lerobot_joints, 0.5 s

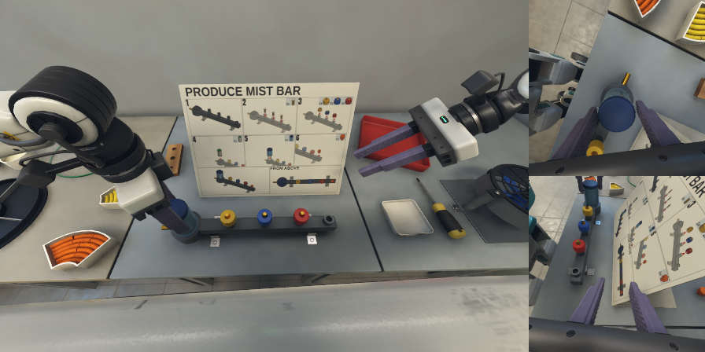R joints 63 83 -61 110 125 -70 118, 406 -255 160, 9 68 -72, 99 -13 0, 45. L joints 83 53 -76 134 -87 99 -157, 315 185 120, 0 0 -100, 85 52 0, 70. Torso joints 375. Base. Head -3 54. Camera 143 -4 484, 59 -3 -81, -5 -100 0
{"right_j1.pos": 63.3, "right_j2.pos": 82.7, "right_j3.pos": -61.4, "right_j4.pos": 110.0, "right_j5.pos": 125.2, "right_j6.pos": -69.8, "right_j7.pos": 118.0, "right_grip.pos": 35, "left_j1.pos": 83.5, "left_j2.pos": 52.5, "left_j3.pos": -76.1, "left_j4.pos": 134.4, "left_j5.pos": -86.5, "left_j6.pos": 98.9, "left_j7.pos": -156.9, "left_grip.pos": 55, "t1.pos": 374.8, "forward.pos": 0.0, "left.pos": 0.0, "turn_left.pos": 0.0, "pan.pos": -3.0, "tilt.pos": 54.0}

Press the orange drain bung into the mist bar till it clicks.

{"right_j1.pos": 63.1, "right_j2.pos": 82.2, "right_j3.pos": -61.4, "right_j4.pos": 107.5, "right_j5.pos": 125.1, "right_j6.pos": -70.2, "right_j7.pos": 117.0, "right_grip.pos": 35, "left_j1.pos": 85.2, "left_j2.pos": 52.3, "left_j3.pos": -74.7, "left_j4.pos": 134.5, "left_j5.pos": -84.3, "left_j6.pos": 100.1, "left_j7.pos": -156.2, "left_grip.pos": 55, "t1.pos": 374.8, "forward.pos": 0.0, "left.pos": 0.0, "turn_left.pos": 0.0, "pan.pos": -2.8, "tilt.pos": 53.9}
